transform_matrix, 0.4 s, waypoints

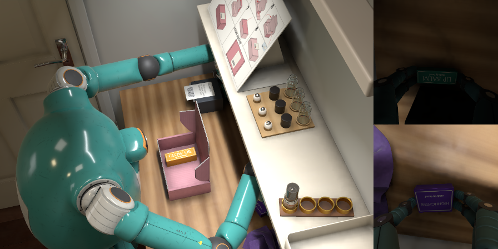R 517 -197 22, 16 1 -99, -12 99 -1, 70, tips 0 -46 146, 12 43 147, -12 40 147. L 631 337 21, 10 0 -100, -12 -99 -1, 75, tips 0 49 146, 12 -44 147, -12 -43 146. Base. Camera 30 -941 1595, 19 59 -79, 92 -38 -6
right matrix: -0.980 -0.122 0.158 0.517 -0.122 0.992 0.012 -0.197 -0.158 -0.008 -0.987 0.022; gripper: 0.070; thumb: 0.000 -0.046 0.146; index: 0.012 0.043 0.147; middle: -0.012 0.040 0.147
left matrix: 0.987 -0.125 0.099 0.631 -0.125 -0.992 -0.004 0.337 0.099 -0.008 -0.995 0.021; gripper: 0.075; thumb: 0.000 0.049 0.146; index: 0.012 -0.044 0.147; middle: -0.012 -0.043 0.146
base: 0.000 0.000 0.000

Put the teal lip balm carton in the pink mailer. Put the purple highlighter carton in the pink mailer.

right matrix: -0.980 -0.122 0.158 0.517 -0.122 0.993 0.011 -0.198 -0.158 -0.008 -0.987 0.022; gripper: 0.052; thumb: 0.000 -0.040 0.146; index: 0.012 0.037 0.147; middle: -0.012 0.035 0.147
left matrix: 0.987 -0.125 0.100 0.631 -0.125 -0.992 -0.004 0.337 0.099 -0.008 -0.995 0.021; gripper: 0.056; thumb: 0.000 0.042 0.146; index: 0.012 -0.038 0.147; middle: -0.012 -0.037 0.147
